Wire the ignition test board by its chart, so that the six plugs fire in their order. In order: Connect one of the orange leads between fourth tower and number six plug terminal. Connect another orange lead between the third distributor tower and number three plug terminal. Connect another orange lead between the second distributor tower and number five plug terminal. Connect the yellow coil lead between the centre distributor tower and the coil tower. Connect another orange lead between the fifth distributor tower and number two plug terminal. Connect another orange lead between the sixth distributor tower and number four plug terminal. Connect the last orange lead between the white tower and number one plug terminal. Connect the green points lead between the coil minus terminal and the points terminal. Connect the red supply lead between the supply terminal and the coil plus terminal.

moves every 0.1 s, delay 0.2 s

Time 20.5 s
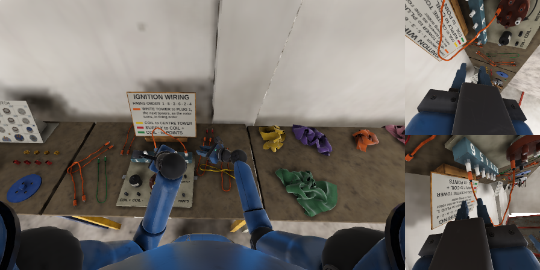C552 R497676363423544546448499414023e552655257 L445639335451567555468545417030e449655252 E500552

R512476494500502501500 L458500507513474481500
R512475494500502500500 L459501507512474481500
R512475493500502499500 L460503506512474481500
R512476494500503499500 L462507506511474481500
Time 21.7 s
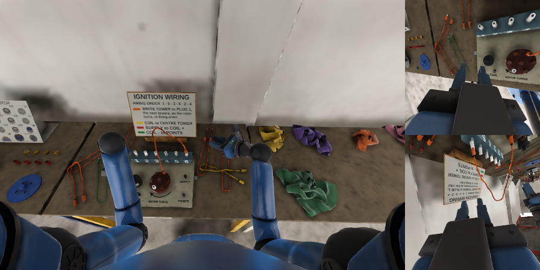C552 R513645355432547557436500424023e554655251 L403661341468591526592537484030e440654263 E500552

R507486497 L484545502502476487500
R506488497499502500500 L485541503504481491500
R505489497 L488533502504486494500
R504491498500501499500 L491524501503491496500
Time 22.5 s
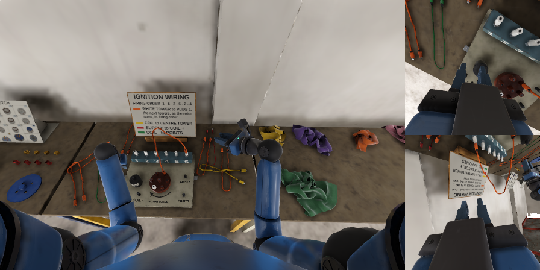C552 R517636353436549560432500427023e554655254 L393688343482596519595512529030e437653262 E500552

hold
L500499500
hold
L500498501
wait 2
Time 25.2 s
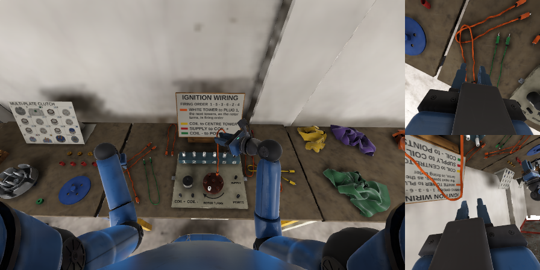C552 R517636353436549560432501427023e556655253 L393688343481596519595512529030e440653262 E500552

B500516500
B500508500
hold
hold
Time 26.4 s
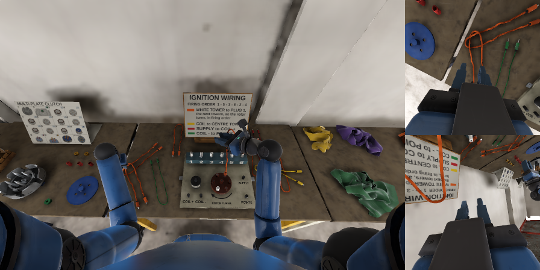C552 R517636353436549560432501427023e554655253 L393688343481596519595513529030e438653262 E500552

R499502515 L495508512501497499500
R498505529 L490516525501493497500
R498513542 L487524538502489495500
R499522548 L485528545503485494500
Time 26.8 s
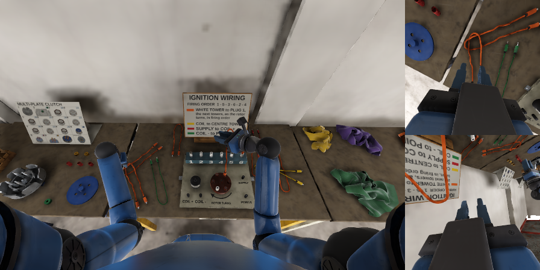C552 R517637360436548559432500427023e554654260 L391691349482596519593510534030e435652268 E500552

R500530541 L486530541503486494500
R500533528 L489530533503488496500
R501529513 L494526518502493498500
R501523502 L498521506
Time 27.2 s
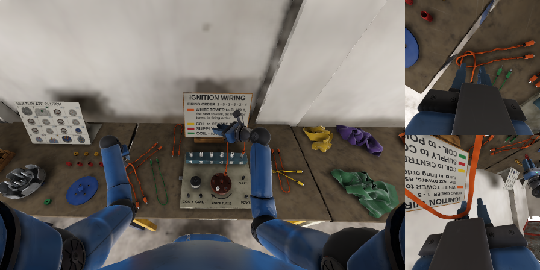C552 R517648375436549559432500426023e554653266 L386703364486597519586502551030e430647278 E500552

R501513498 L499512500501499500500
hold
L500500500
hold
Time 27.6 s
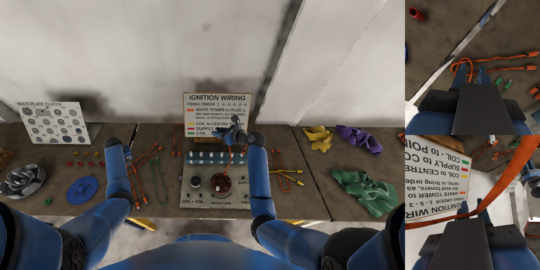C552 R517656378436548559432501426023e554653267 L384710368486597520584500555030e427644285 E500552

R500500500
hold
hold
L500500499
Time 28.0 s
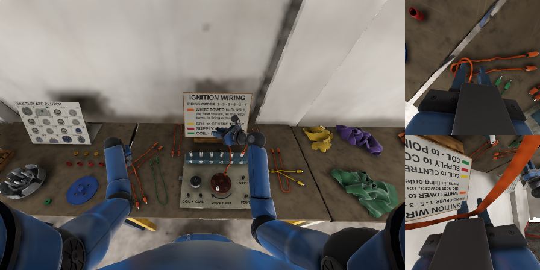C552 R517656377436549559432500427023e554653266 L385711368486597520584501555030e427644284 E500552

hold
hold
hold
L505513496
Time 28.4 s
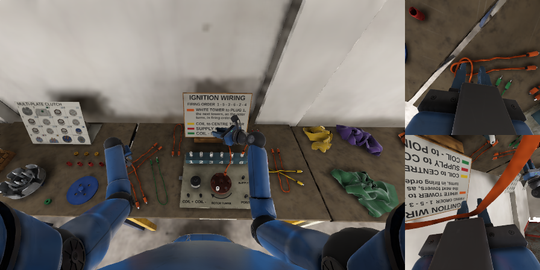C552 R517656378436549560432500427023e554653267 L385711368486597520584500555030e427644284 E500552

L510525492
L510531492
L507529495501500499500
L503524498
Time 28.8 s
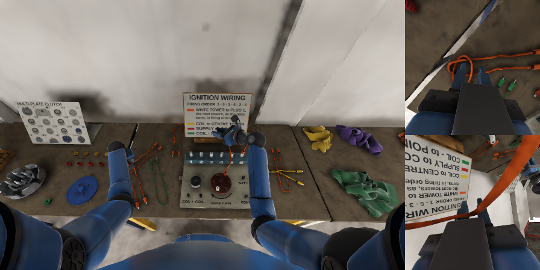C552 R517656377436549560432500427023e554653267 L387718366486597520584501555030e428645283 E500552

L501516499500500500500
L500508500
hold
hold
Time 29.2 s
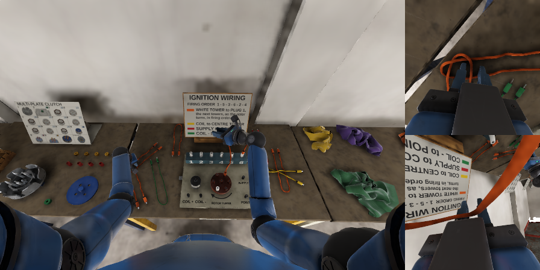C552 R517656377436549560432500427023e554653267 L389728365487597520584500555030e428645284 E500552

hold
hold
L500499500500500500470
hold
L500500500
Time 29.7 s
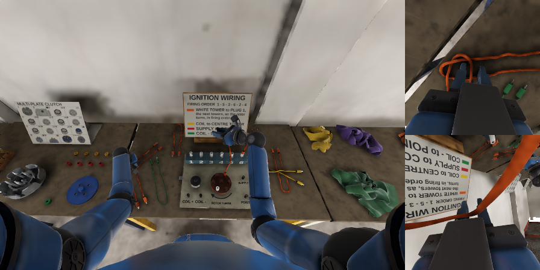C552 R517656378436549560432500427023e554653267 L388728365487597520584500555030e428644284 E500552

hold
hold
hold
hold
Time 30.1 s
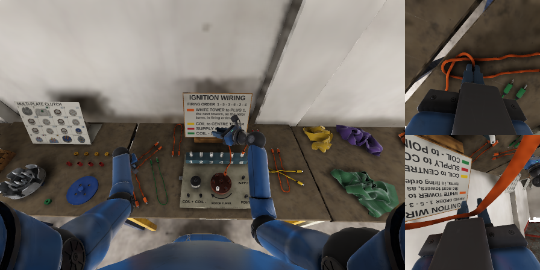C552 R517656377436549560432500427023e554653267 L388728365487597520584500555005e428644284 E500552

hold
L500485500
L500470500
L500462500503501502500
L500458500505501504500
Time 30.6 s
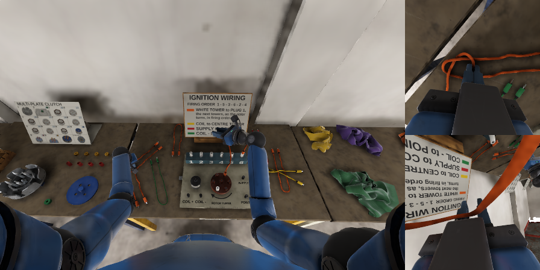C552 R517656377436549559432500427023e554653266 L388723365487597521584500555005e429646282 E500552

L500456499507501505500
L500455499508501506500
L501456498509501507500
L502456498511501508500
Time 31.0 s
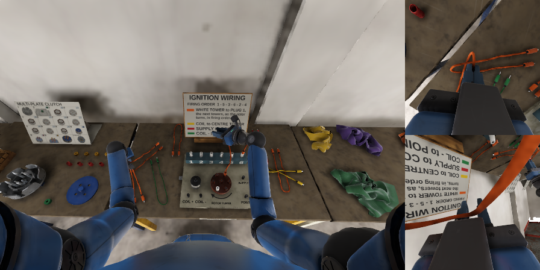C552 R517656377436549560432500427023e554653267 L388707365483595527584500553005e432649276 E500552

L503456496511501508500
L503455495511501508500
L503455495512501508500
L503455496513500508500
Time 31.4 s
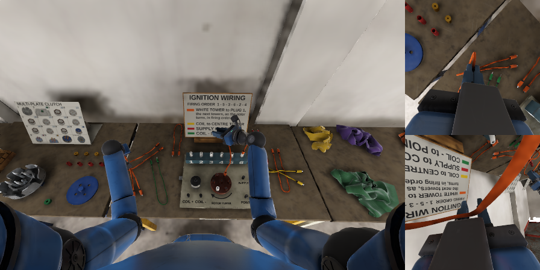C552 R517656377436549559432500427023e554653267 L389687364473587542585502552005e436652267 E500552

L503455496513500508500
L503455495513500508500
L503455495512500508500
L504455495512499507500
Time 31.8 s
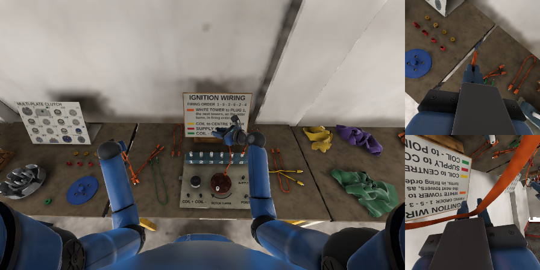C552 R517656377436549560432500427023e554653267 L391665361462571559585502552005e441655257 E500552

L504455495511499506500
L503455494511499506500
L503456494510499505500
L504459494508499504500
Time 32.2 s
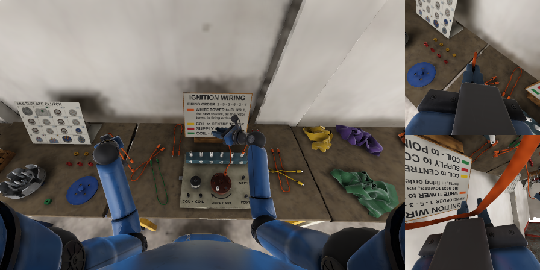C552 R517656377436549560432500427023e554653267 L392647359456557569585502553005e442655255 E500552

L503466496506500503500
L502475497504500502500
L501486498
hold
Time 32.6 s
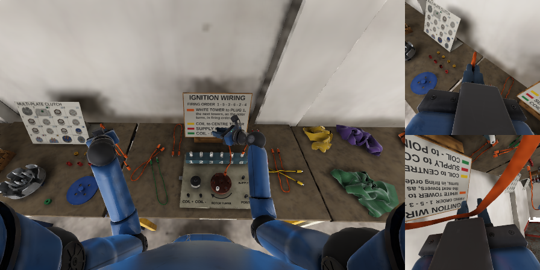C552 R517656378436549560432500427023e554653267 L394630357452545575584500554005e442655255 E500552

L500499500
hold
hold
L515504498499497495500
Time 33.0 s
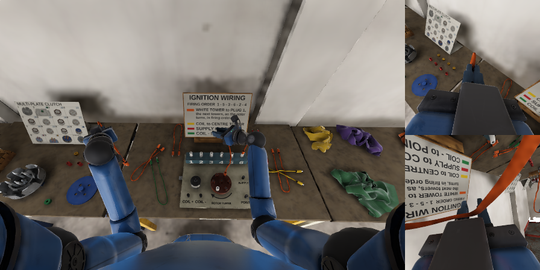C552 R517656377436549560432500427023e554653267 L394626356451544575584500554005e442655256 E500552

L531508497497493488500
L543511496495488482500
L548513495493484477500
L550514494493481475500
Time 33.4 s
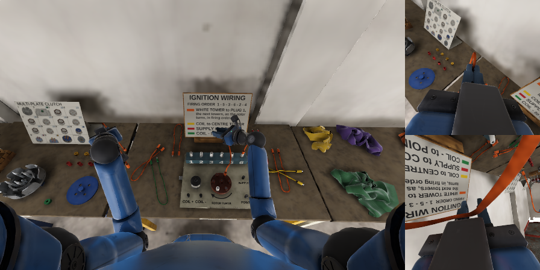C552 R517656378436549560432501427023e554653267 L403629355452552570579492561005e444654260 E500552

L550513494495479474500
L551512496503479475500
L552512497510479476500
L553512497513480475500
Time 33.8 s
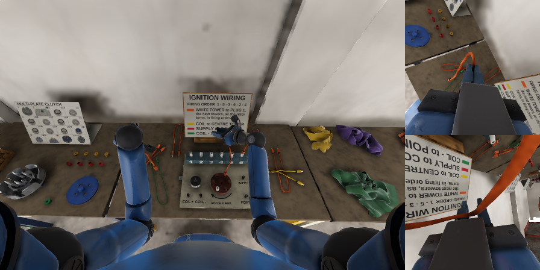C552 R517656377436549560432500427023e554653266 L422634353456572554556474579005e446652269 E500552

L552514496512481474500
L543526494506482473500
L528537492499483474500
L499542490493486483500
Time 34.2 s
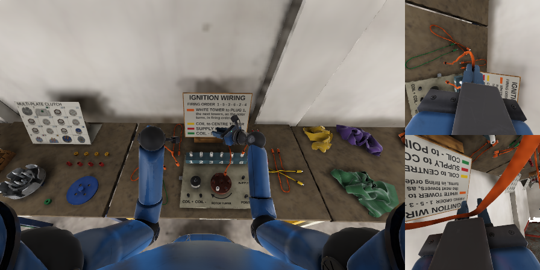C552 R517656378436549560432500427023e554653267 L447641352469578554509446583005e451653265 E500552

L472541486489490494500
L455535483488493500500
L449528481489495503500
L450527481488496503500
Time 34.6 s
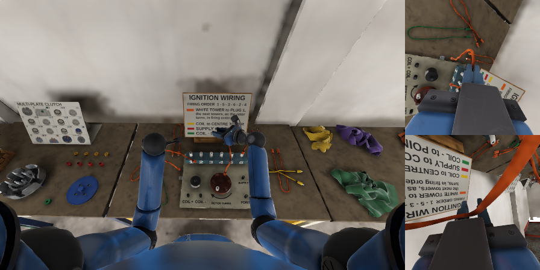C552 R517656377436549559432500427023e554653266 L443659346476589539482456588005e447654259 E500552

L452529482487497502500
L455533482486497501500
L458537483485496499500
L461540484483496497500
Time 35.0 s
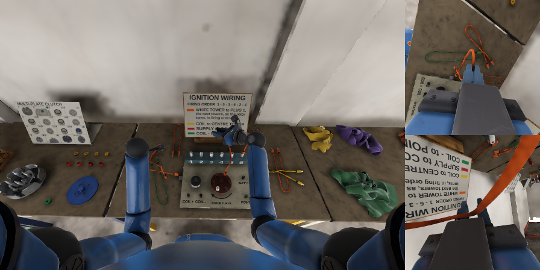C552 R517656378436549560432500427023e554653267 L421672338472594521478473594005e444655256 E500552

L464543484484496496500
L469546487489497497500
L473549490494499499500
L477551492
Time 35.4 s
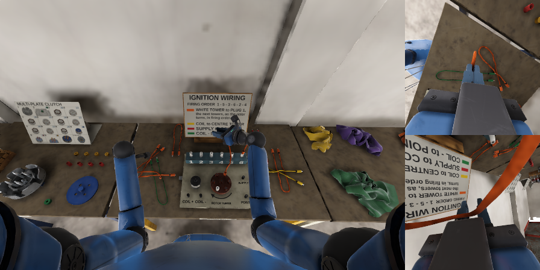C552 R517656377436549560432500427023e554653267 L407688332476597498472495596005e442654259 E500552

L482552494
L489549497
L495544499
L498536500
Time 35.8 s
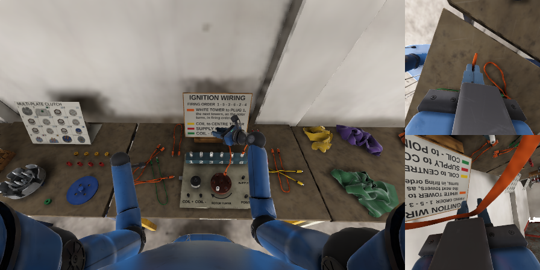C552 R517656378436549560432500427023e554653267 L395713328477597492471501596005e440654259 E500552

L500527501
L501514501
hold
hold
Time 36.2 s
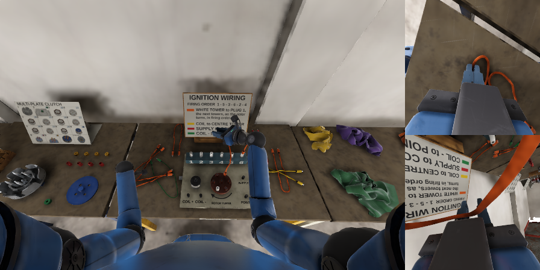C552 R517656377436549560432500427023e554653267 L395727328477597493471500596005e439654260 E500552

L500499500
L500499500500500500520
hold
hold
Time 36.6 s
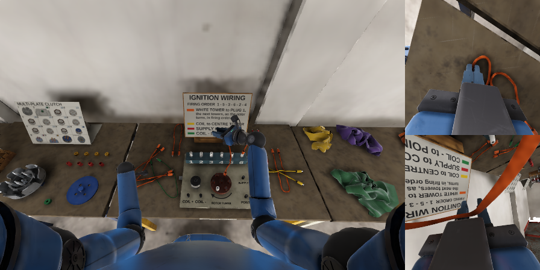C552 R517656378436549560432500427023e554653267 L395728328477597493471500596005e439654260 E500552

L500500500
hold
hold
hold
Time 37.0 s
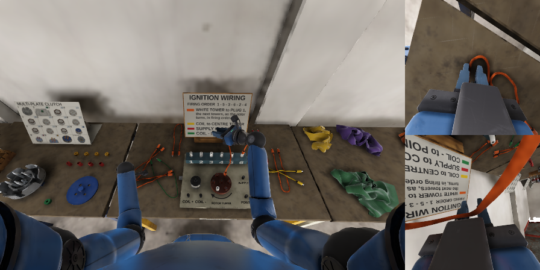C552 R517656377436549560432500427023e554653267 L395728328477597493471500596025e439654260 E500552

hold
R500495500500500500503 L501486501
R500490500500500500503 L503471502
R500487500500500500503 L511461505500505498500
R500486499 L519459510500511497500
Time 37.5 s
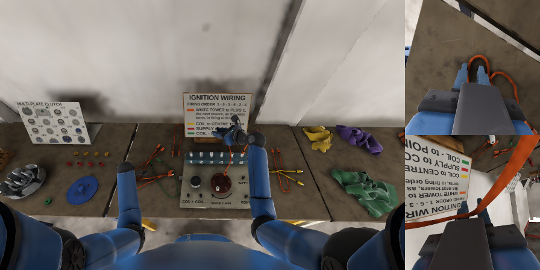C552 R517655377436549560432500427023e554653267 L395725328477597493471500596025e440654260 E500552

R500487499501498496500 L527468515499520495500
R499490498502495491500 L532481519499528493500
R498491498503494489500 L533491521500532492500
R498493498503494489500 L531496520501533492500
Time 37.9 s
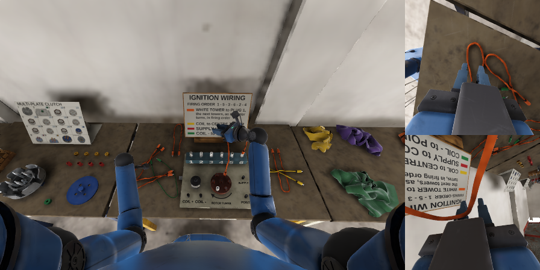C552 R516649377437551559434504425026e553652271 L404708334481598498494501600025e441654260 E500552

R498494498503494489500 L529498519502533493500
R498494497503494489500 L528498518502532494500
R498495497502495490500 L528498517503532494500
R498495497502496491500 L528497517504532494500
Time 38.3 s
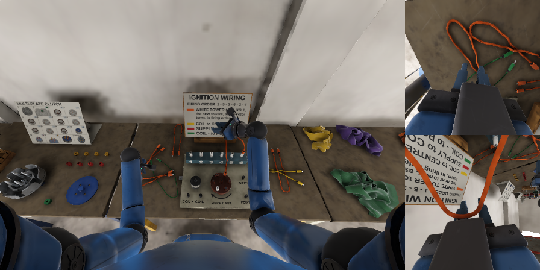C552 R516646376441559556443518420026e553650274 L418707342493600506543498590025e442654262 E500552

R497495497502497491500 L528498517504532495500
R497496497502497492500 L529498517504532496500
R498497497501497493500 L528497517505528496500
R497496497501498494500 L527497516505524496500
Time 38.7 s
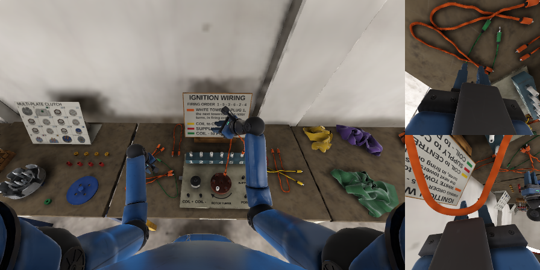C552 R515644375446564554450528418026e551650276 L429706349504599511576490564025e442653264 E500552

R497496498501499495500 L524498514504519497500
R498496498501499496500 L519498512503513498500
R499498498 L511499506501507499500
hold
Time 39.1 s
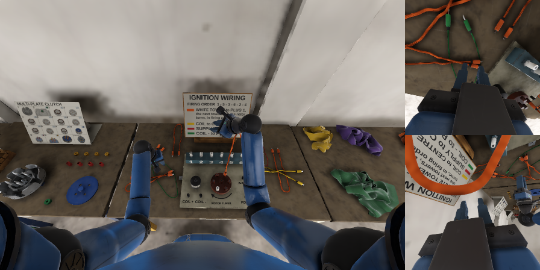C552 R514643374450568554456534417026e550649278 L441705356514598515594482531025e443652268 E500552

L500499500
hold
B500501500
B499505500
B497513500
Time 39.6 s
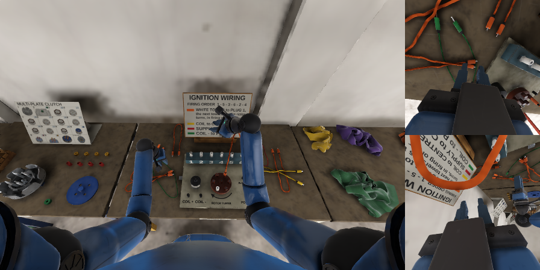C552 R513642374451569554457535417026e549649278 L443705358515598515595481525025e443652270 E500552

B494523500
B492532501
B491539501
B490544501
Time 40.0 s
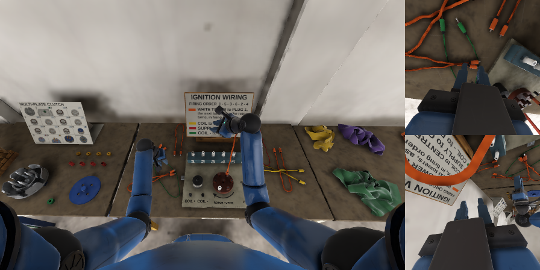C552 R513643373451569554457534417026e545649277 L442704357515598514595482525025e439652269 E500552

B489546500
L500500500 B489547500
B490546501
B490543501
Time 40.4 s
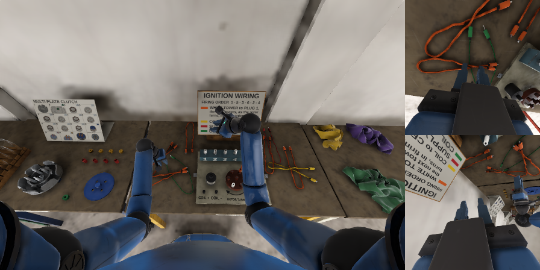C552 R514642374451569554457535417026e548649277 L444705358516598515595481525025e441652269 E500552

B491537500
B493530500
B495522501
B497513500
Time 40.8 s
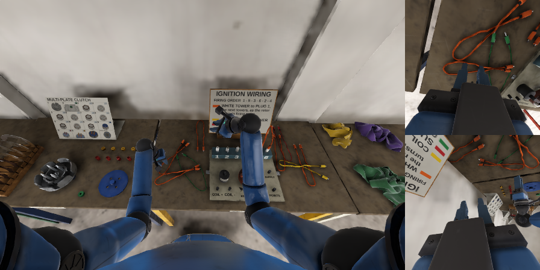C552 R514642374452569554457535417026e550649278 L444705358516598515595481525025e444652270 E500552

hold
hold
hold
hold
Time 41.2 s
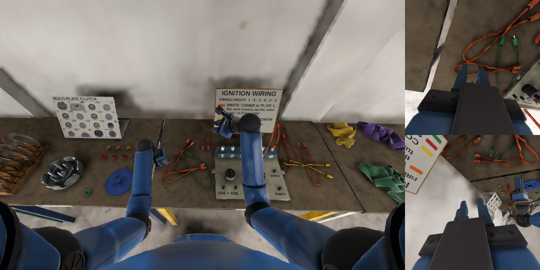C552 R514642374452569554457535417026e551649278 L444705358516598515595481525025e444652270 E500552

hold
hold
hold
hold
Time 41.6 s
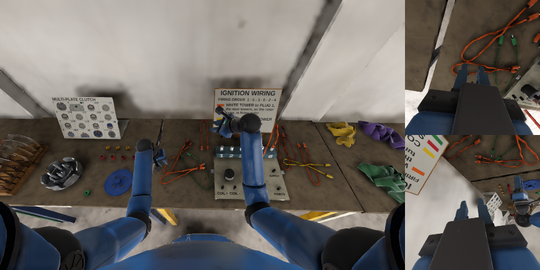C552 R513642374451569554457535417026e549649278 L443705358515598515595482525025e443652270 E500552

hold
R501500500
R500501500 L500501500
R499507499e500507500 L499507500e500507500
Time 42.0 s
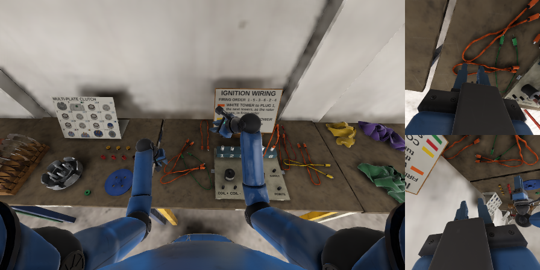C552 R513642374451569554457535417026e549649278 L443705358515598515595481525025e443652270 E500552

R499515499e500516500 L499515500e500516500
R500522500e500521500 L500522499e500521499
R501524501e500522498 L500525500e500521499
R501524500e500521498 L501524500e500520500
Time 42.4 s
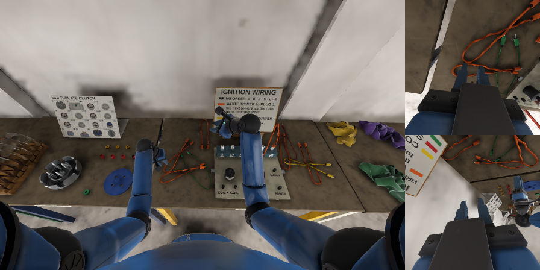C552 R513643374451569554457535417026e550649278 L443705358515598515595481525025e443652270 E500552

R500520500e500520500 L500519500e500520500
R500514500e499519503 L500513500e500520500
Re499511504 L500506500e500513500
L500501500
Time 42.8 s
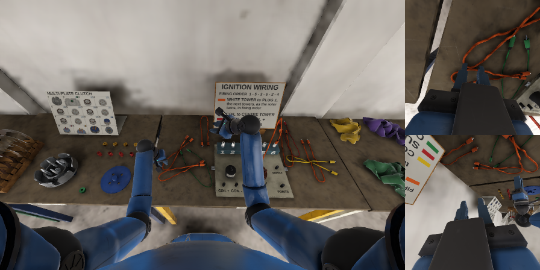C552 R513644374451569554457534417026e550649277 L443706357515598514595481525025e443652269 E500552

hold
R500501499
hold
R500502499500500499500 L502499500500501500500
